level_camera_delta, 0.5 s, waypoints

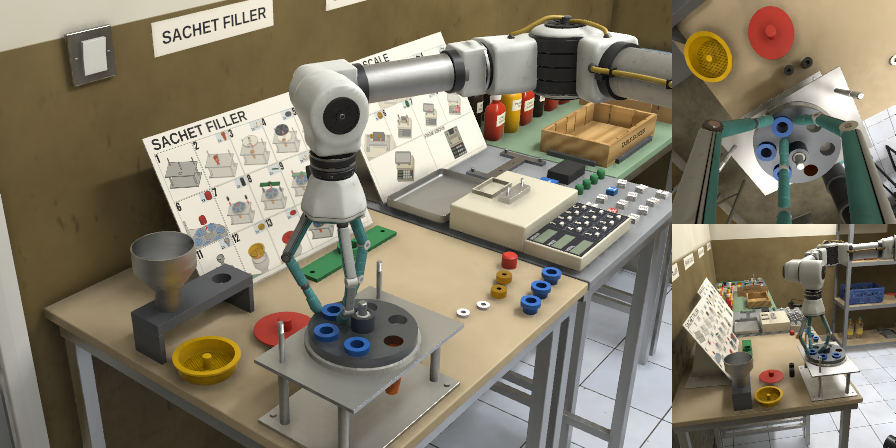R -6 637 1032, 1 100 0, 98 -1 -18, 36, tips 0 -25 199, 21 12 199, -21 12 199. Base. Camera 776, 0 44 90, 100 1 0

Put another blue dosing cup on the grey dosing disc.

R514451510500496500509t500496500i504503500m496503500 B500500500
